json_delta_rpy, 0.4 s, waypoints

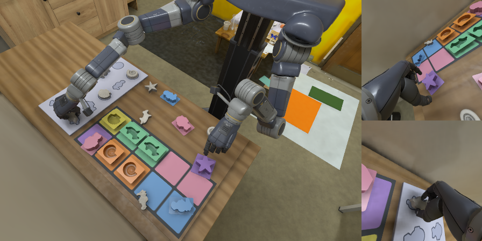R 716 -381 50, -10 -23 -97, 91 -41 0, 12, tips 15 28 124, 15 65 126, 7 44 64, -10 42 58, -22 41 52. L 474 179 135, -1 0 -100, -100 -2 0, 45, tips 15 -5 124, 15 -88 126, 6 -43 74, -10 -41 66, -21 -39 59. Base. Camera 812 249 783, -45 -30 -84, -63 78 6

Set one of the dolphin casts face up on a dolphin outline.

{"right": {"position": {"x": 0.4, "y": 0.5, "z": -7.5}, "rotation": {"roll": -0.1, "pitch": 0.0, "yaw": 0.1}, "grip": 0.00, "thumb": {"thumb_x": 0.6, "thumb_y": 8.2, "thumb_z": -1.9}, "index": {"index_x": 1.2, "index_y": -8.6, "index_z": -2.0}, "middle": {"middle_x": 0.0, "middle_y": 0.1, "middle_z": 0.1}, "ring": {"ring_x": -0.1, "ring_y": 0.1, "ring_z": -0.1}, "little": {"little_x": 0.6, "little_y": -0.8, "little_z": 0.5}}, "left": {"position": {"x": -0.1, "y": 0.0, "z": 0.1}, "rotation": {"roll": -0.1, "pitch": 0.0, "yaw": 0.0}, "thumb": {"thumb_x": 0.0, "thumb_y": 0.7, "thumb_z": 0.0}, "index": {"index_x": 0.0, "index_y": -0.2, "index_z": 0.0}, "middle": {"middle_x": 0.0, "middle_y": 0.0, "middle_z": 0.1}, "ring": {"ring_x": 0.0, "ring_y": 0.0, "ring_z": 0.1}, "little": {"little_x": -0.6, "little_y": 0.0, "little_z": -0.4}}}
